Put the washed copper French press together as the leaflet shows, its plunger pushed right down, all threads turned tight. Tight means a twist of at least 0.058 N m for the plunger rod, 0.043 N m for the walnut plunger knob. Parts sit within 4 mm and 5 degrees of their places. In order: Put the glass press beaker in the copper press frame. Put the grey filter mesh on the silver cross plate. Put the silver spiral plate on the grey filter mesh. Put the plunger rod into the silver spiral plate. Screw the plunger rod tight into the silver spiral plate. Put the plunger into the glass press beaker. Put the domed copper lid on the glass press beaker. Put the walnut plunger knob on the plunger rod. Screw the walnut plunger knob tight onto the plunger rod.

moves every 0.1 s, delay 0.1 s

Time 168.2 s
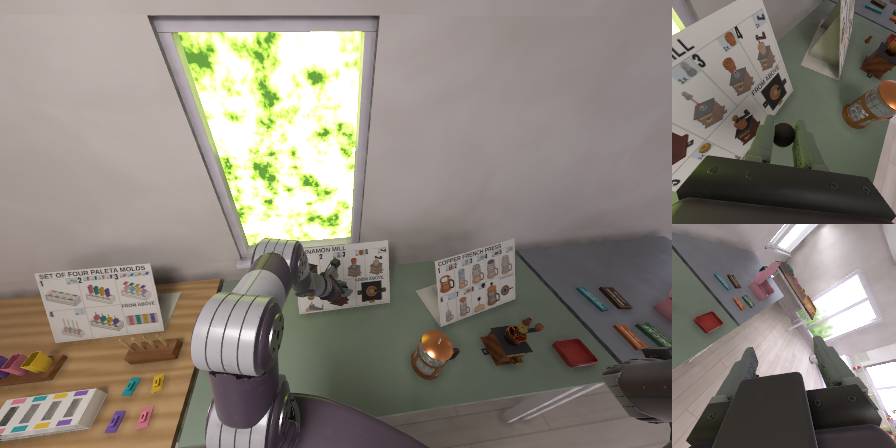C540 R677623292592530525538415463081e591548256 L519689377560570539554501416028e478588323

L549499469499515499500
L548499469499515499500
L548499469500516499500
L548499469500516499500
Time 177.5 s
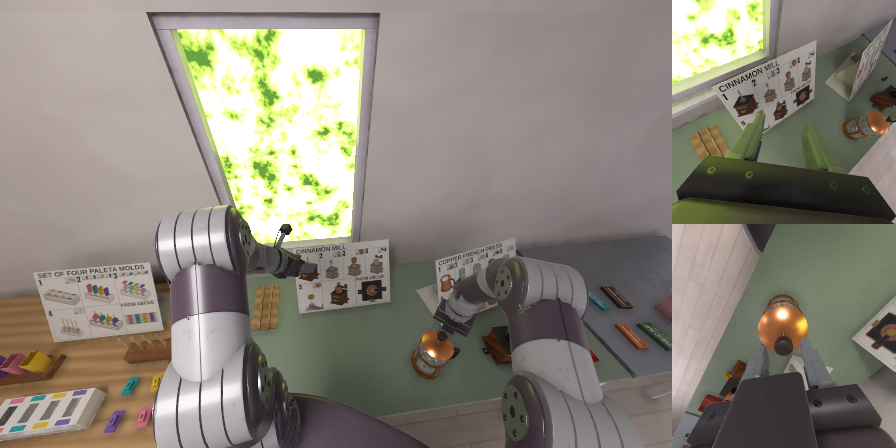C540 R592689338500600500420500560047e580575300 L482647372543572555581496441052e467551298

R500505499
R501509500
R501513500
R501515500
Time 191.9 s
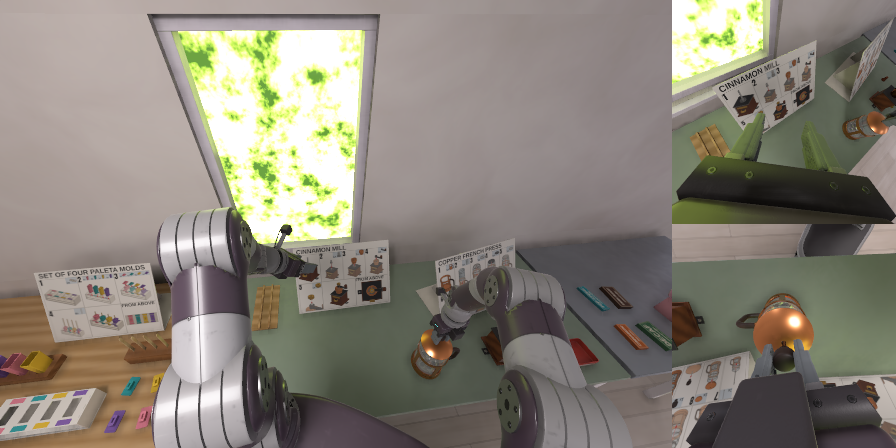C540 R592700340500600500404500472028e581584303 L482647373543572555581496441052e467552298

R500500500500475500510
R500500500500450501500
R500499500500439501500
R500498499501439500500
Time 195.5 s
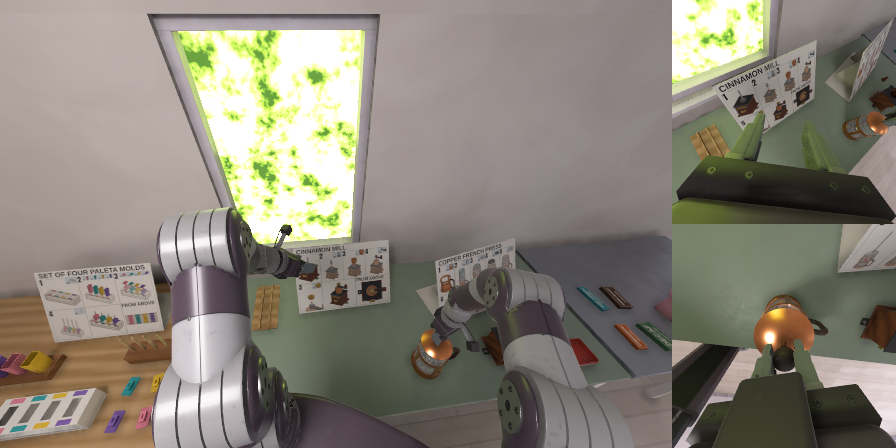C540 R593700340500600500593500536028e581585303 L482647373543572555581496441052e467552298

R499501499500561501500
R499501499500561501500
R499501499500560501500
R499501499500560501500
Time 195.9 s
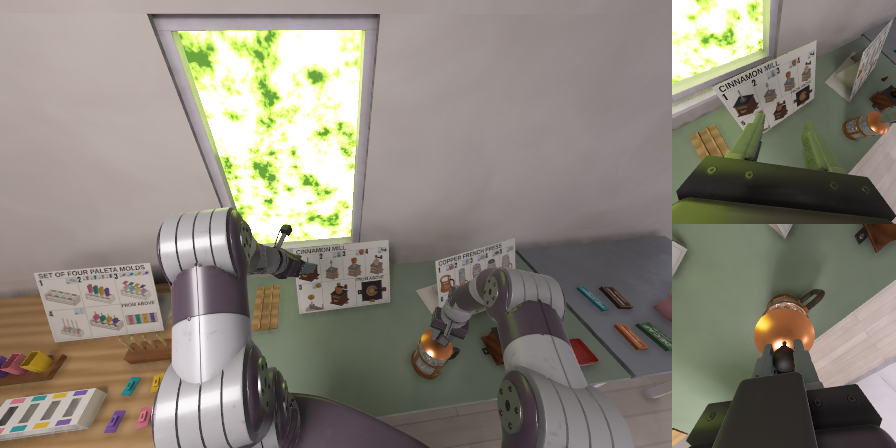C540 R593700340501600500586500449028e581585303 L482647373543572555581496441052e467552298

R500501499500561500500
R500501499500561500500
R499501499500560500500
R499501499500560500500
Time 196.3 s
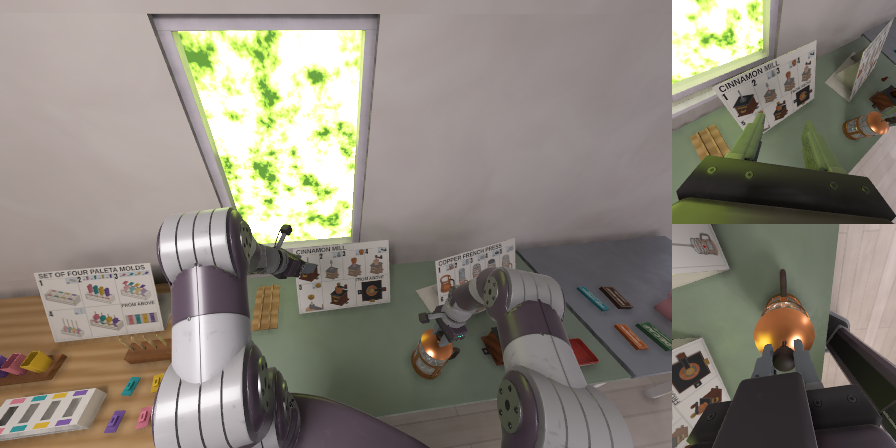C540 R593700340500600500515500401028e581585303 L482647373543572555581496441052e467552298

R499501499500561500500
R499501499500561500500
R499501499500561500500
R499501499500556500500
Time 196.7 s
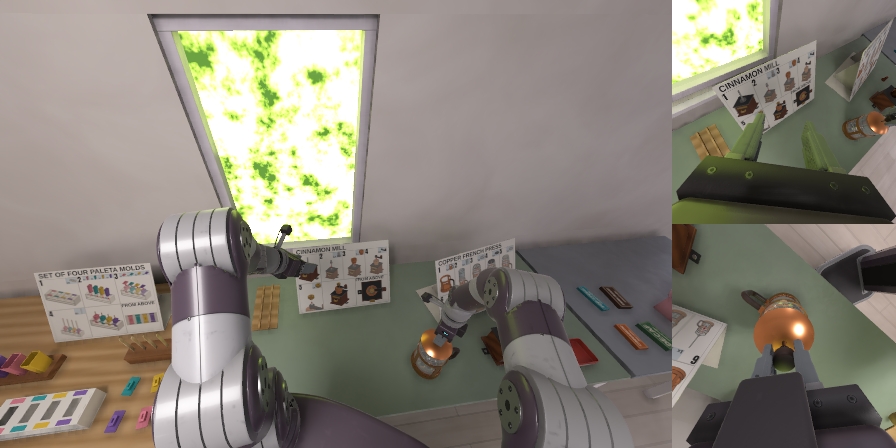C540 R593700340500600500433500426028e581585303 L482647373543572555581496441052e467552298

R500501499500536500500
hold
R499501499500502500500
hold
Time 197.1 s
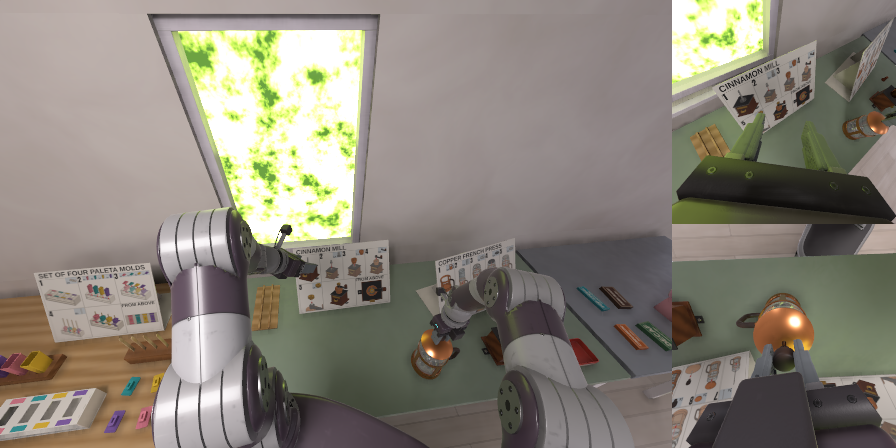C540 R593700340500600500404500471028e581585303 L482647373543572555581496441052e467552298

hold
R500501499500475501510
R500500499500450501500
R500499499500439501500
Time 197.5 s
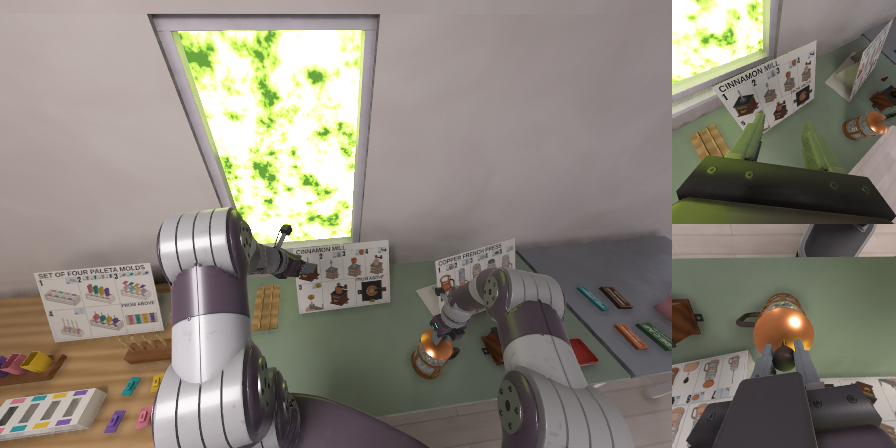C540 R593700340500600500408500460039e581585303 L482647373543572555581496441052e467552298

R500498499500439501500
R500499498501439500500
R500499498501439500500
R500499498500440500500
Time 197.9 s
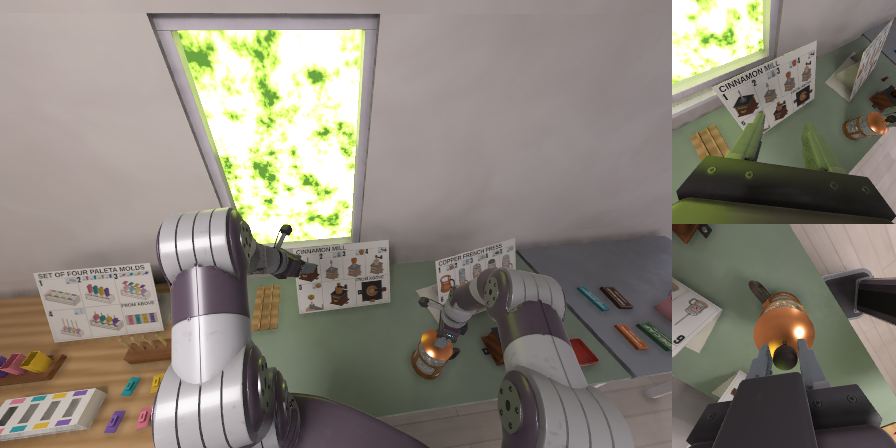C540 R593700339500600500474500403038e581585302 L482647372543572555581496441052e467552298

R500499499500439501500
R500500499500439501500
R500500499501439500500
R500499499501439500500
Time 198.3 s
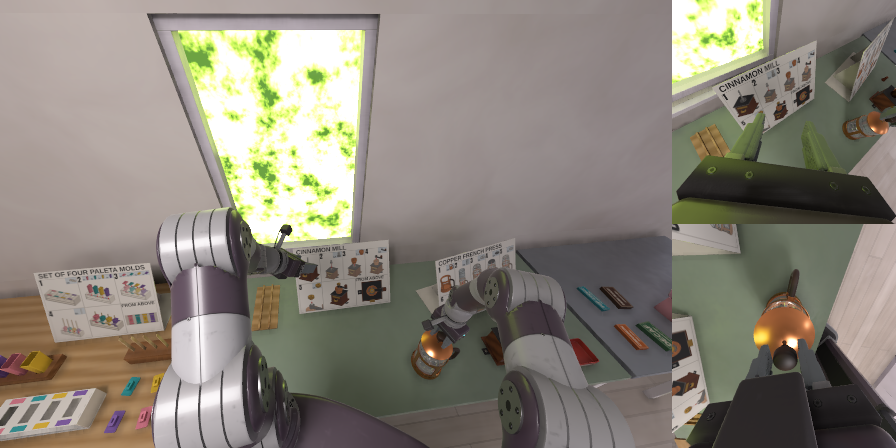C540 R593700339499600500567500426038e581585302 L482647372543572555581496441052e467552298

R500499499500439500500
R500499499500440500500
R500499498500439500500
R500499498501439500500
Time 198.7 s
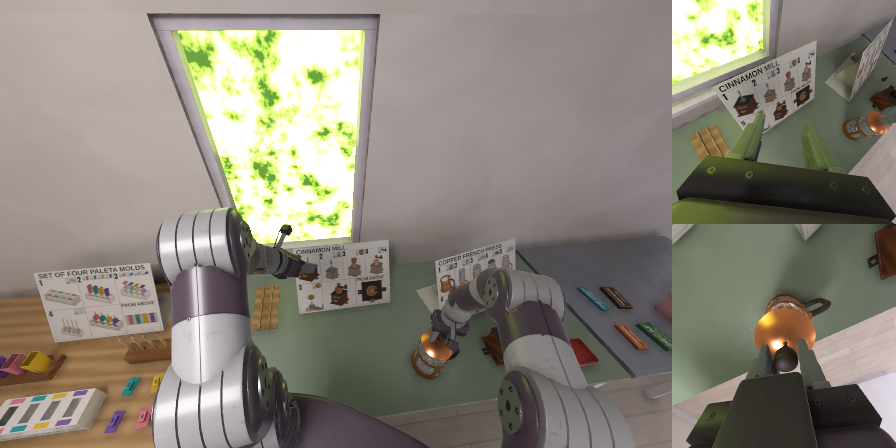C540 R592700339500600500600500505038e581585303 L482647372543572555581496441052e467552298

R500500499501439501500
R500499499500440500500
R501499499500439500500
R500499499501439500500
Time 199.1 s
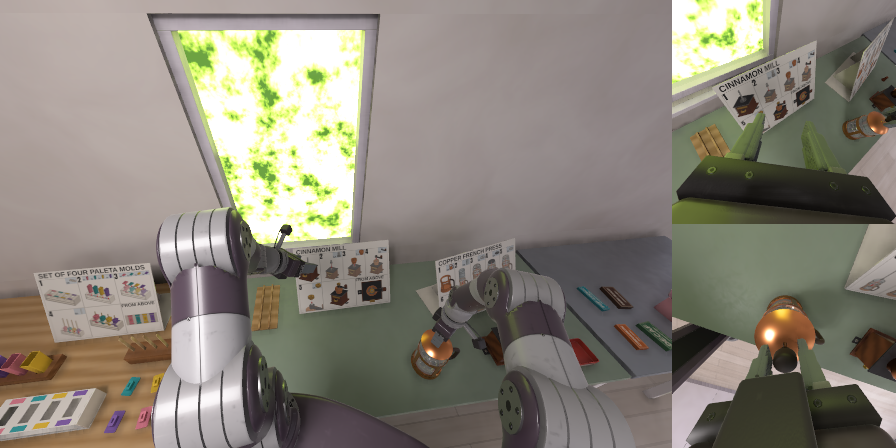C540 R592700339500600500559501581038e581585303 L482647372543572555581496441052e467552298

R500499499501440500500
R500499498501439500500
R500499498500439500500
R500499499500440500500
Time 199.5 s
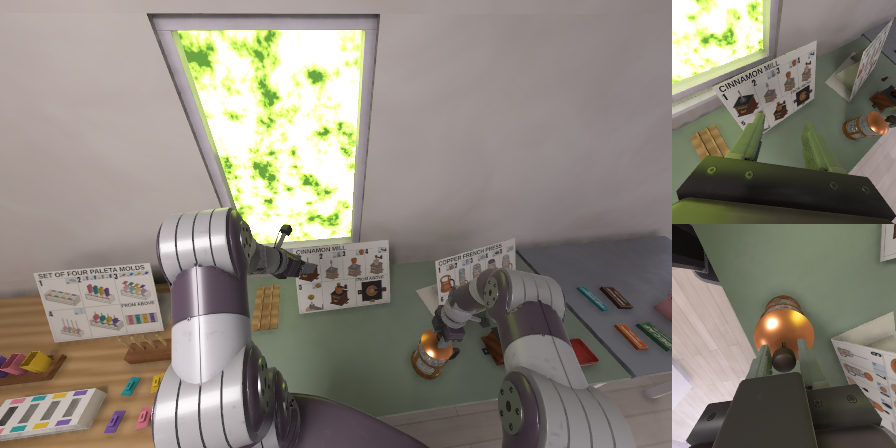C540 R592700339500600500474500597038e581585302 L482647372543572555581496441052e467552298

R500499499501448501462
R500500499501489501500
R501500499500533500500
R500500499499556499500
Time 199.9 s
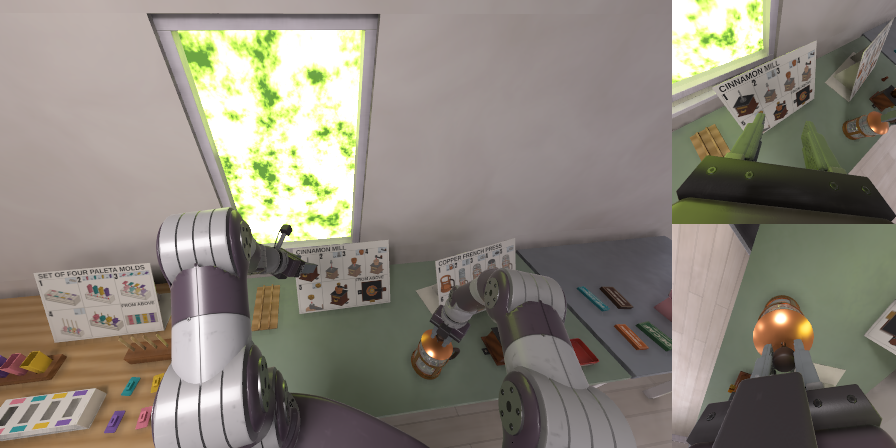C540 R592700339499600500431499573029e582585302 L482647372543572555581496441052e467552298

R500500499499561499500
R500500498499561500500
R500501498499561500500
R500501498499561500500
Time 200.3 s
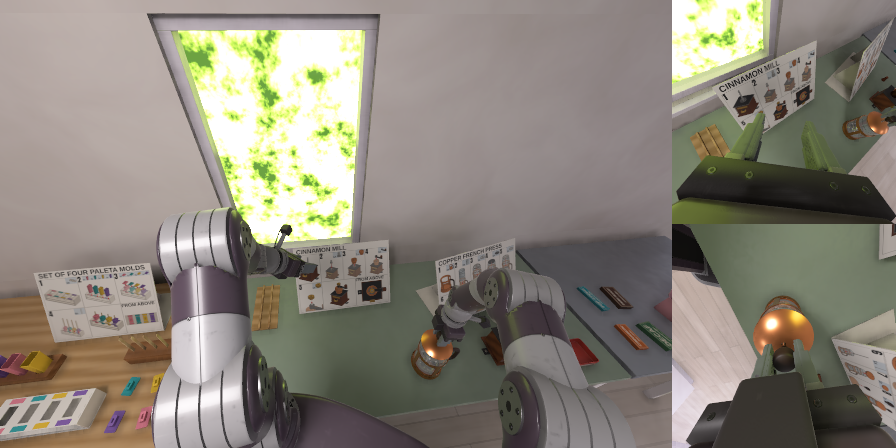C540 R593700340499600500520500598028e582585302 L482647372543572555581496441052e467552298

R500501498499561500500
R500501498499561500500
R500501498499561501500
R499501498499560501500
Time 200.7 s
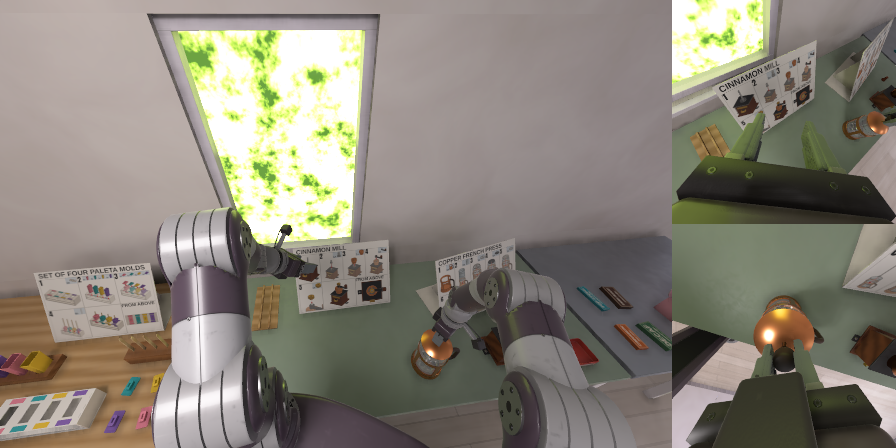C540 R593700340500600501589499545028e581585303 L482647373543572555581496441052e467552298

R499501499499560501500
R499501499499560501500
R499501499500561501500
R499501499500561501500
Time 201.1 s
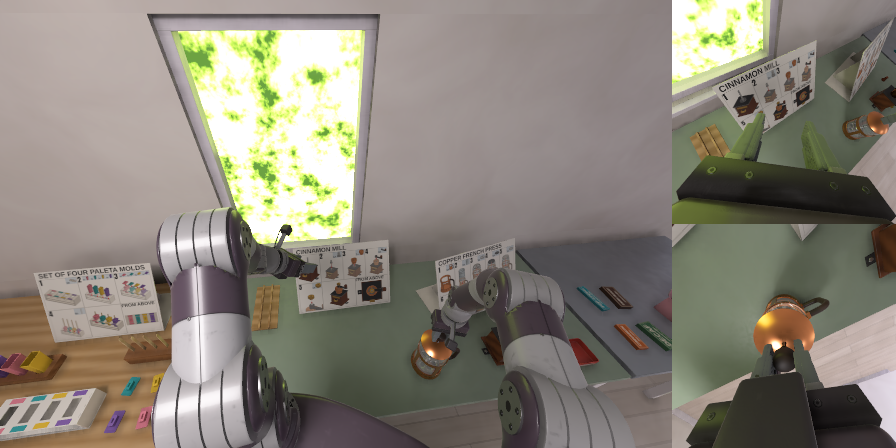C540 R593700340500600500595500470028e581585303 L482647373543572555581496441052e467552298

R499501498500561501500
R499501499500561501500
R499501499500561500500
R499501499500561500500
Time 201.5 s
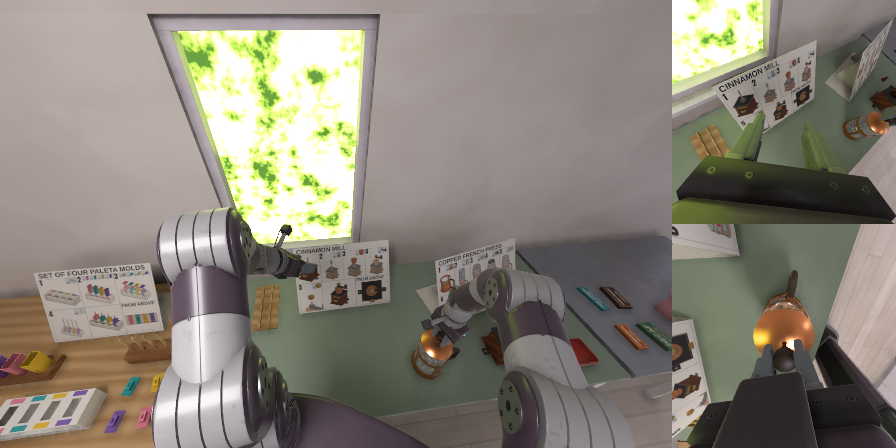C540 R593701339500600500537500407028e581585303 L482647373543572555581496441052e467552298

R499501499500561500500
R499501499500560500500
R499501499500561500500
R499501499499560500500
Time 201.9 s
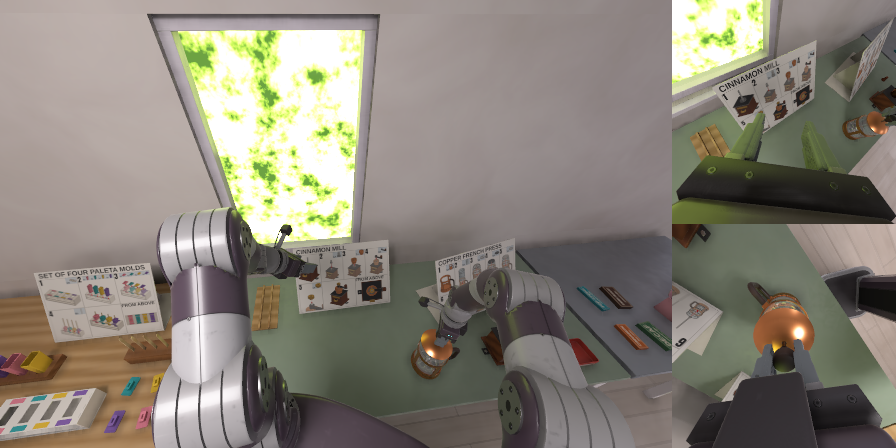C540 R593701340500600500441500419028e581585303 L482647373543572555581496441052e467552298

R499501499499556500500
R499501499500536500500
hold
R500501499500502501500
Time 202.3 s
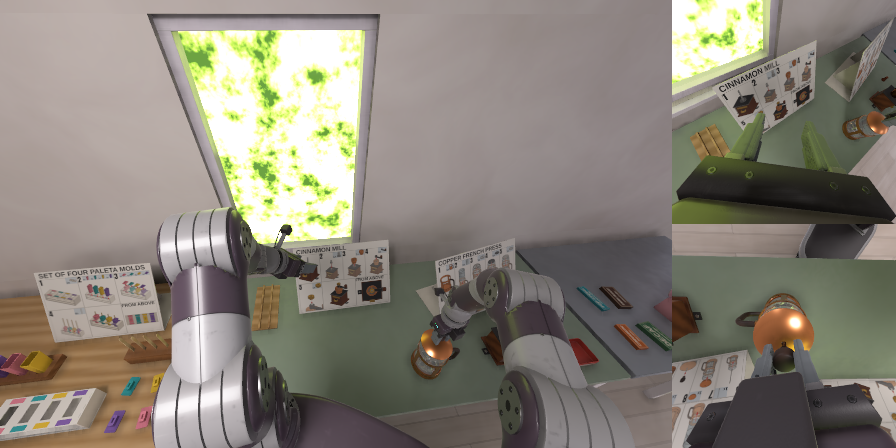C540 R593701340500600500405500469028e581585303 L482647373543572555581496441052e467552298

hold
hold
R499501499500475500510
R499500499500450500500
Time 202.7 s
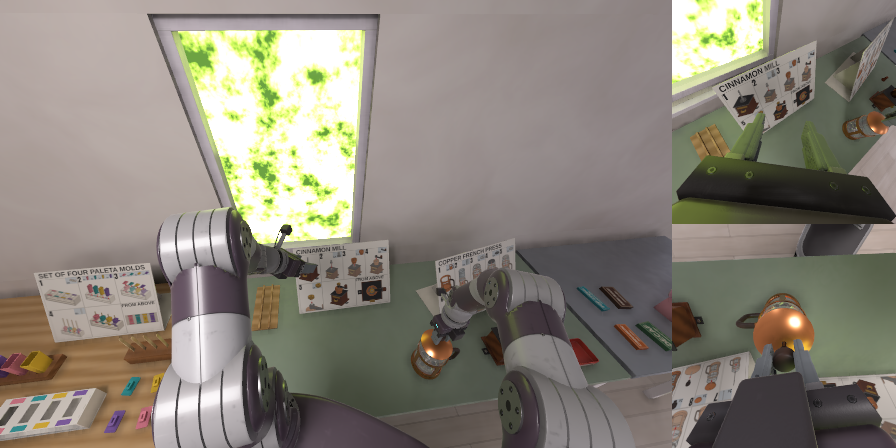C540 R593701340500600500404500471028e582585303 L482647373543572555581496441052e467552298

R499499499500440500500
R499499498500439501500
R500499498500439501500
R500499499500440501500
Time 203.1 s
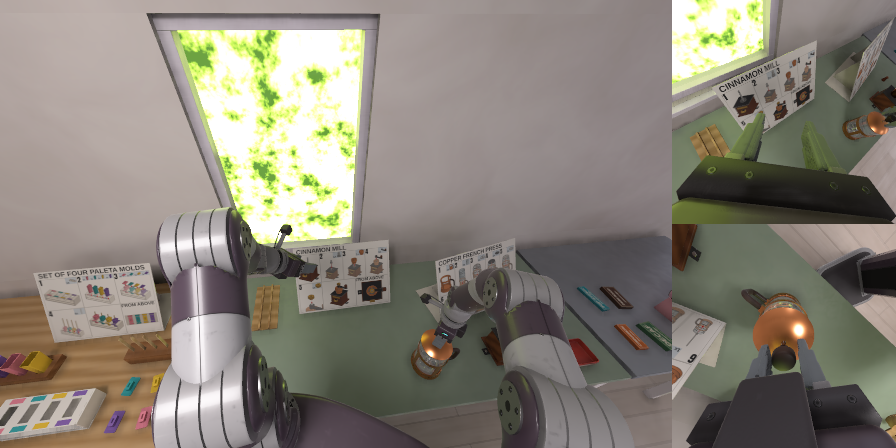C540 R592701339500600500453500412038e581585302 L482647372543572555581496441052e467552298

R500499499501440500500
R500499499501439500500
R500499499500439500500
R500499499500443500500
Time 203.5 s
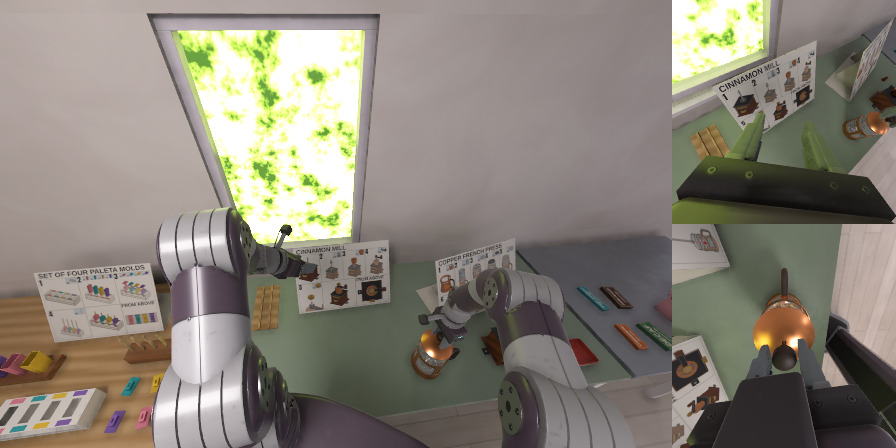C540 R592701339500600500549500413038e581585302 L482647372543572555581496441052e467552298

R500500499500464501500
R501499498500487500500
R501499499500498500500
hold
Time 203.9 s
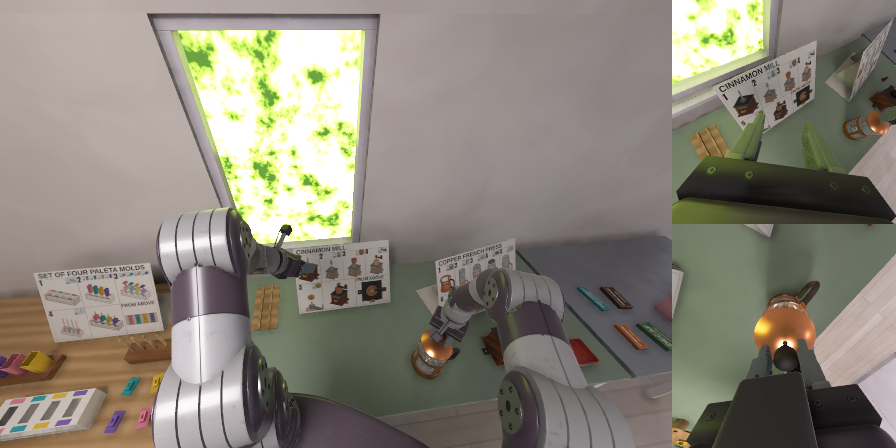C540 R592701339500600500581500442038e581585302 L482647372543572555581496441052e467552298

hold
R500499498500500500462
hold
hold
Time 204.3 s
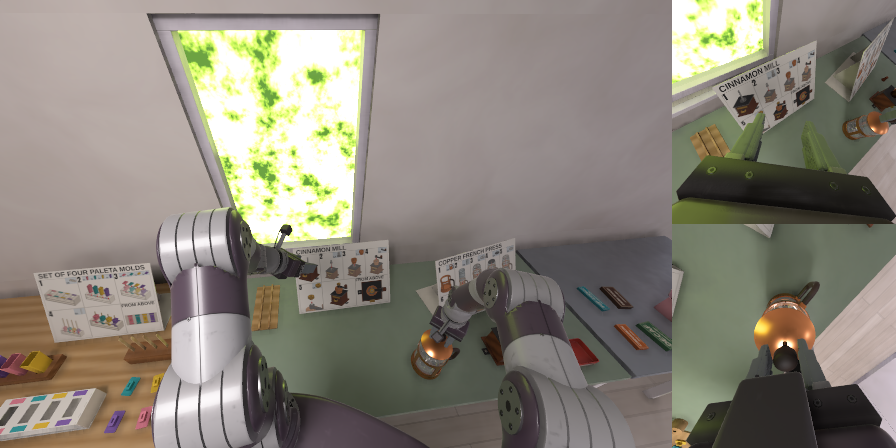C540 R592701339500600500581500442037e581585302 L482647372543572555581496441052e467552298

R500500499
R500501499
R500504499
R500505499
hold
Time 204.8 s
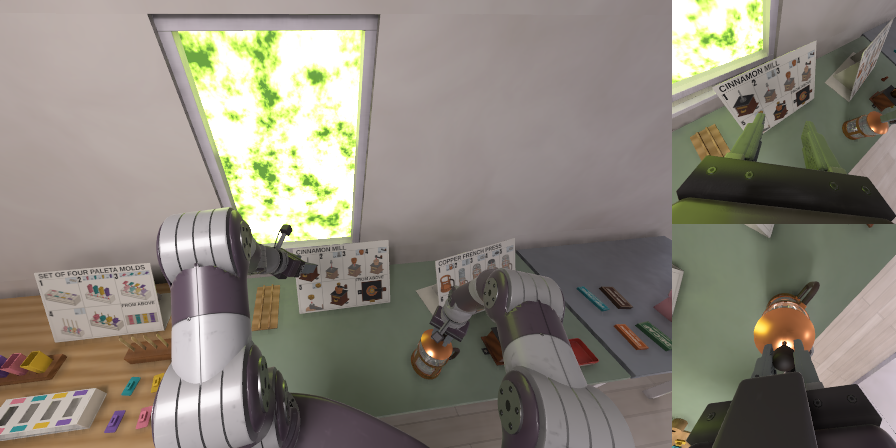C540 R593701340500600500581500442028e582585303 L482647373543572555581496441052e467552299

hold
hold
R500505499500503500500
R500505498500518500500
R500505498500534500500
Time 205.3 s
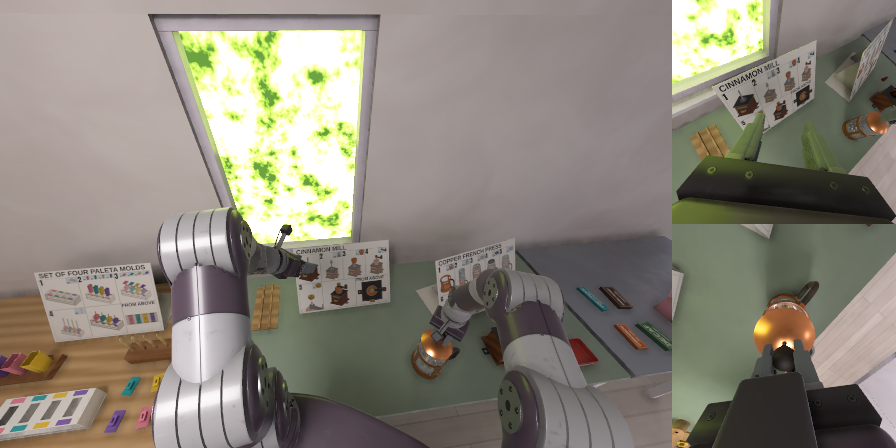C540 R593701340500600500579500438028e582585303 L482647373543572555581496441052e467552299

R500504499499542500500
R500504499499544500500
R500505498499544500500
R500505498500544500500
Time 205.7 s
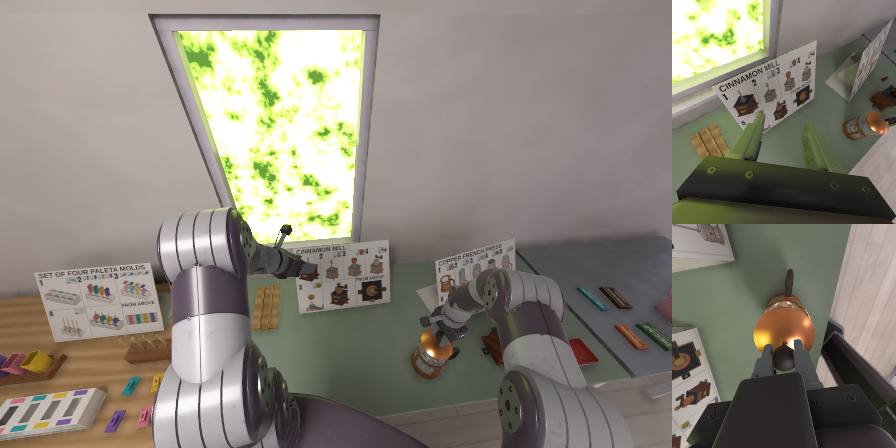C540 R593701340500600500523500403028e582585303 L482647373543572555581496441052e467552299

R500505498500544500500
R500504498499544500500
R500504498499544500500
R499505498500545500500
